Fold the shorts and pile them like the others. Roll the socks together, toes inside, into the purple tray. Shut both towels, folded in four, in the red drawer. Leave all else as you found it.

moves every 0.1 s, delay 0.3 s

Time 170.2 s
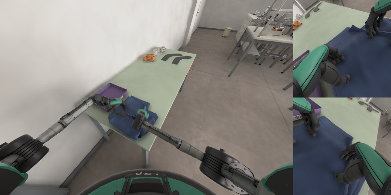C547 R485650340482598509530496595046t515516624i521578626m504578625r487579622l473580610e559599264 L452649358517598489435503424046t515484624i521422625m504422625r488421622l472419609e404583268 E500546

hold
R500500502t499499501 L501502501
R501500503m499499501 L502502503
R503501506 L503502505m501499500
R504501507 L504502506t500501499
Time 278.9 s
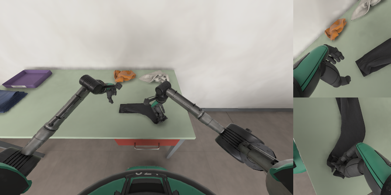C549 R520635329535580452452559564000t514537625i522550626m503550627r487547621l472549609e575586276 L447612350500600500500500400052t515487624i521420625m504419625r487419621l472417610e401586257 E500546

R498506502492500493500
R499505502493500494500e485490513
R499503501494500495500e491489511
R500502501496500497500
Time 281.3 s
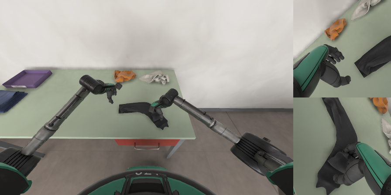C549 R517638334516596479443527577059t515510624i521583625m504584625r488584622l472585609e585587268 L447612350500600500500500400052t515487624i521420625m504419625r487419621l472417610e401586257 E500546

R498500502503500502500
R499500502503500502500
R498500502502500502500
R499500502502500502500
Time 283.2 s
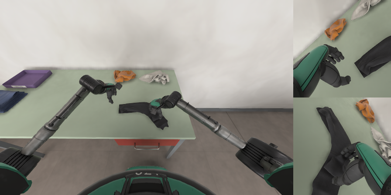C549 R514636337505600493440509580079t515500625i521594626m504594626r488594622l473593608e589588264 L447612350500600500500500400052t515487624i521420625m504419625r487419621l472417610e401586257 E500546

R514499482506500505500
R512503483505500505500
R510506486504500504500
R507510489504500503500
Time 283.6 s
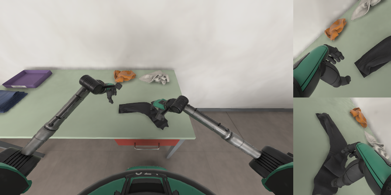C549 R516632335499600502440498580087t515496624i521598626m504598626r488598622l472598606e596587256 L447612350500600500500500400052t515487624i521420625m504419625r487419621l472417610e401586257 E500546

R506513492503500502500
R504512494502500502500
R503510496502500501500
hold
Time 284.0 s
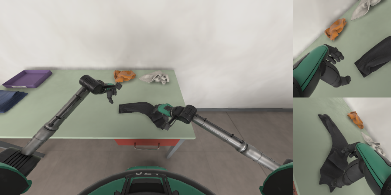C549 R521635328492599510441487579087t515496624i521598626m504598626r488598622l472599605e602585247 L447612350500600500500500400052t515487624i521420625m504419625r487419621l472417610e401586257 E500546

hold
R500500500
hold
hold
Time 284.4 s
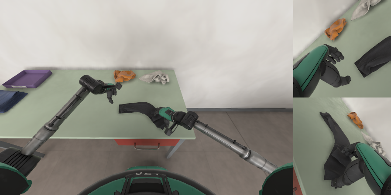C549 R522639326491599513441484579087t515496624i521598626m504598626r488598622l472599605e603585244 L447612350500600500500500400052t515487624i521420625m504419625r487419621l472417610e401586257 E500546

R500502500
R500504500499500500500
R500506500
R500505501
R500505501499500499500
R500505500
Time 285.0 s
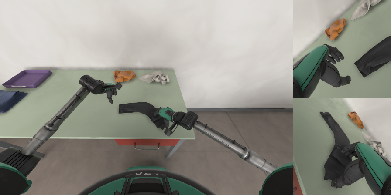C549 R522640326491599512441485579087t515496624i521598626m504598626r488598622l472599605e603586244 L447612350500600500500500400052t515487624i521420625m504419625r487419621l472417610e401586257 E500546

hold
hold
hold
R499500501t500506500i500496500m500495500r500496500l500496502
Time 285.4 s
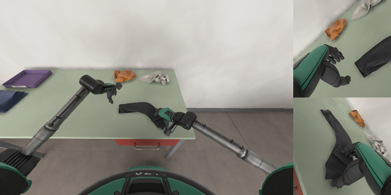C549 R522642326492599511441486579087t515496624i521598626m504598626r488598622l472599605e602586244 L447612350500600500500500400052t515487624i521420625m504419625r487419621l472417610e401586257 E500546

R499500502501500501500
R498500502t500506500i500496500m500495500r500496500l500496502
R498501502t500506500i500496500m500495500r500496500l500496502
R498501503501500501500t500506500i500496500m500495500r500496500l500496502
R498501503t500506501i500496500m500495500r500496500l500496501
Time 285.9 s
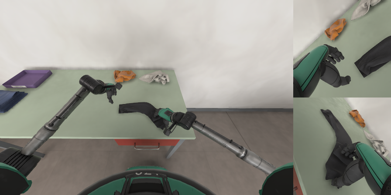C549 R522642327491599511441486579080t515499624i521594626m504594625r488595622l472596607e602587245 L447612350500600500500500400052t515487624i521420625m504419625r487419621l472417610e401586257 E500546

R498501502502500501500t500506501i500496500m500495500r500495500l501495501
R498501502t500506500i500496500m500495500r500495500l500496500
R499501502t500504500i500496500m500495500r500495500l500500499
R499501503501500501500t501504500i500496500m500495500r500495500l499502499
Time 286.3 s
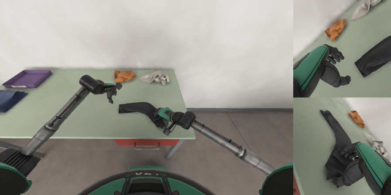C549 R521642328490599512441485579070t515504624i521590626m504588626r488590622l472589609e601587245 L447612350500600500500500400052t515487624i521420625m504419625r487419621l472417610e401586257 E500546

R499501502502500501500t500504500i500496500m500495500r500495500l499503498
R499501502502500501500i500496500m500495500r500495500l499503498
R498501502502500501500t500505500i500495500m500495500r500495500l499505498
R498501503502500502500t500505500i500495500m500494500r500495500l499508498
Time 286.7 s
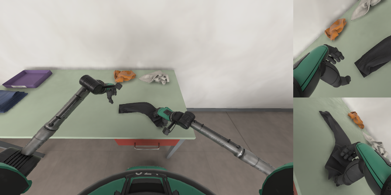C549 R520642329490599513441483579061t515507624i521584626m504582626r488584622l474583611e601587245 L447612350500600500500500400052t515487624i521420625m504419625r487419621l472417610e401586257 E500546

R498502502502500502500t500505500i500495500m500495500r500495500
R499502502502500502500t500505500i500494500m500494500r500495500
R498502502t500505500i500494500m500494500r500495500
R498502503502500502500t500505500i500494500m500494500r500495500
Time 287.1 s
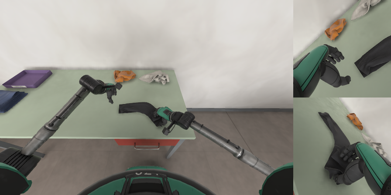C549 R520642330488598516441480578050t515511624i521579626m504575626r488577622l473585610e600588245 L447612350500600500500500400052t515487624i521420625m504419625r487419621l472417610e401586257 E500546

R498502503503500502500t500505500i500494500m500494500r500495500
R499502502503501502500t500505500i500494500m500494500r500495500
R499502502503501502500i500494500m500494500r500495500
R499502502503500503500t500504500i500494500m500494500r500495500
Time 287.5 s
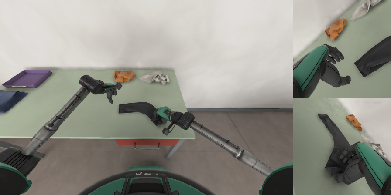C549 R519642331486597518441478578039t515516624i521571626m504568626r488571622l472590609e600588245 L447612350500600500500500400052t515487624i521420625m504419625r487419621l472417610e401586258 E500546

R499502502504500503500t500504500i500494499m500494499r500495500
R499502502504500503500t500504500i500494499m500494499r500495500
R498502502505500503500t500504500i500495500m500495500r500494500
R499502502505500504500t500504500i500496500m500495500r500494500
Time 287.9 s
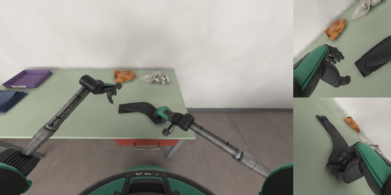C549 R518642331484596521442474577028t515520624i521565626m504561626r488565622l472590609e600589243 L447612350500600500500500400052t515487624i521420625m504419625r487419621l472417610e401586257 E500546

R499502502506500504500t500503500i500496500m500495500r500494500
R499502502507500505500t500503501i500495500m500495500r500494500
R499502501507500506500t500503500i500495500m500495500r500494500
R500502501508501507500t500504501i500495500r500494499
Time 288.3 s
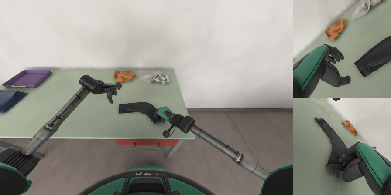C549 R518642332479594527444466575014t515526624i521557625m504553625r488558622l472590609e599590241 L447612350500600500500500400052t515487624i521420625m504419625r487419621l472417610e401586257 E500546

R500503501511501508500t500505500i500494499r500495499
R500503501511500508500t500505500i500494498
R500503500508500505500t500503499i500496499
Rt501513496i499492497m500494497
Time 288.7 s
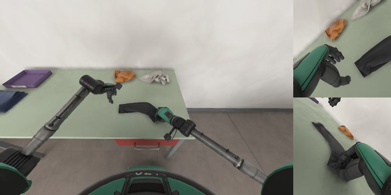C549 R517642333472589537447454571006t515530624i521553626m504549626r488550622l472590609e598591237 L447612350500600500500500400052t515487624i521420625m504419625r487419621l472417610e401586257 E500546

R500503501t503528489i498484493m501490495l500499500
Rt505540479i497476488m502486492l500498501
Rt506542477i497474487m502485491l500498501
Rt506542477l500498501
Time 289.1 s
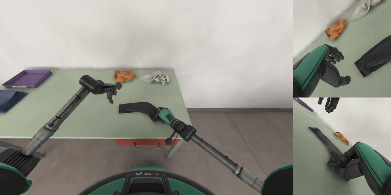C549 R517642334466582546451442565003t515532624i521551626m504549627r488547621l472590609e596593232 L447612350500600500500500400052t515487624i521420625m504419625r487419621l472417610e401586258 E500546

Rt506542477i497474486l500499500
Rt506543476i497474486
R500500500498500500500
R500499501497500498500l500499500
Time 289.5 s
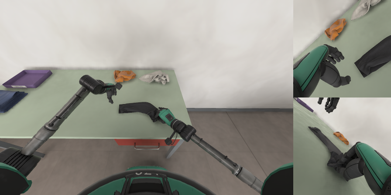C549 R517642334466582547451442565001t515534624i521550625m503549627r488547621l472588610e595594232 L447612350500600500500500400052t515487624i521420625m504419625r487419621l472417610e401586257 E500546

R499496502495500496500
R498494503493500495500
R497493503491500494500l500499500
R497491503491500493500
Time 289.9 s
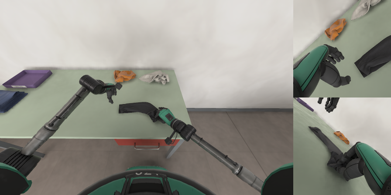C549 R517642334466582545451443566001t515534624i521550625m503549627r488547621l472587610e596593233 L447612350500600500500500400052t515487624i521420625m504419625r487419621l472417610e401586257 E500546

R497491504491500493500
R497492504491500493500l500499500e504493524
R497493504490500493500e502493525
R497493505490499492500
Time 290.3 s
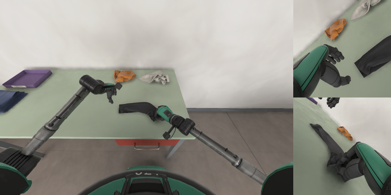C549 R516640335474590535446456572001t515534624i521550625m503549627r488547621l472585610e598591239 L447612350500600500500500400052t515487624i521420625m504419625r487419621l472417610e401586257 E500546

R496492505490499493500
R496493505491500493500
R496493505491500493500
R496493506491500493500
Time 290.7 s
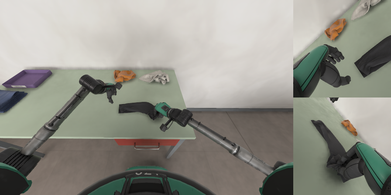C549 R515637336484596522443473577001t515534624i521549625m503549627r488547621l472584610e598589248 L447611350500600500500500400052t515487624i521420625m504419625r487419621l472417610e401586257 E500546

R495494506490500493500
R495495506490500492500
R495495507491500492500
R495496507491500493500
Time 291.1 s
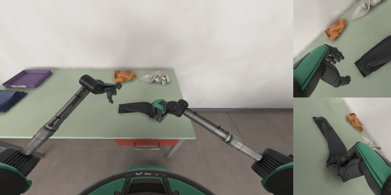C549 R514634338493599509441489580000t515534624i521549625m503549627r488547621l472584610e595588257 L447611350500600500500500400052t515487624i521420625m504419625r487419621l472417610e401586257 E500546

R495498506490500493500
R496499507491500493500
R495499507491500493500
R495500507491500493500
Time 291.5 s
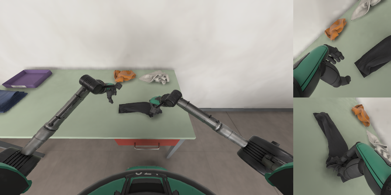C549 R512632340504600495441506580000t515534624i521549625m503549627r488547621l472584610e588587266 L447612350500600500500500400052t515487624i521420625m504419625r487419621l472417610e401586257 E500546

R494500508491499492500
R494500508491499492500
R494500508491500493500
R495501508491500493500
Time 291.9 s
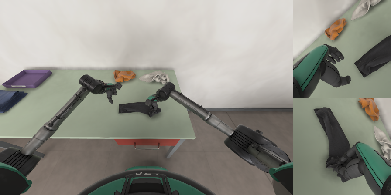C549 R510632342514597481442523578000t515534624i521549625m503549627r488547621l472584610e580585275 L447612350500600500500500400052t515487624i521420625m504419625r487419621l472417610e401586257 E500546

R495501508491500493500
R495501507491500493500
R495501507491500493500
R495502506491500493500
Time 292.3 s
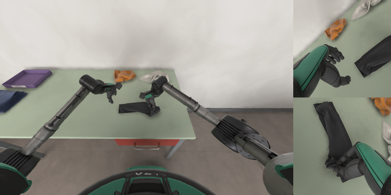C549 R508633345524592468445540573000t515534624i521549625m503549626r488547621l472584610e570581283 L447612350500600500500500400052t515487624i521420625m504419625r487419621l472417610e401586257 E500546

R495504506491500493500
R495505506491500493500
R496506506491500493500
R496507504492500493500t506544476
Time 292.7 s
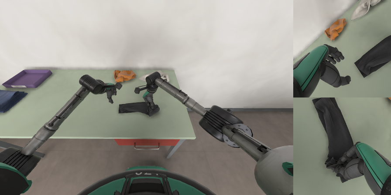C549 R507633347533584456450555567000t515534624i521549625m503549626r488547621l472584610e559576289 L447612350500600500500500400052t515487624i521420625m504419625r487419621l472417610e401586257 E500546

R497506503494500495500
R499504503496500496500
R500502502
R500501501
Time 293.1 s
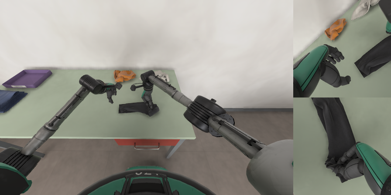C549 R505635349540573445456568558000t515534624i521549625m503549626r488547621l472584610e543568294 L447612350500600500500500400052t515487624i521420625m504419625r487419621l472417610e401586257 E500546

hold
hold
hold
hold
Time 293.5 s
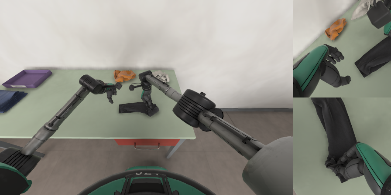C549 R505636349543570442458572556000t515534624i521549625m503549626r488547621l472584610e535563294 L447612350500600500500500400052t515487624i521420625m504419625r487419621l472417610e401586257 E500546

hold
R499499501505500503500t506542477i497476487m502487492r499501501e526509502
R499498501509500507500t504527487i499490495m501499496r498510502
R500499498511500510500t501499499i500514501m500515500r499525502
R500499498513500511500t500479500i500531501m500529500r500531500
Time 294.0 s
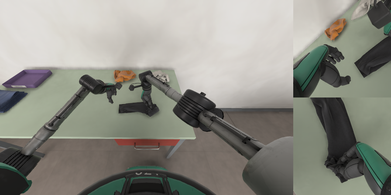C549 R505636349543570443458572556000t515534624i521549625m503549626r488547621l472584610e535563294 L447612350500600500500500400052t515487624i521420625m504419625r487419621l472417610e401586257 E500546

R500499498514500511500t500473501i499526499m501525499
R500499498514500511500i499520499m501516499r501512498
R500499498513501511500t500492500i499507499m500507499
R500499498512501510500t500499500
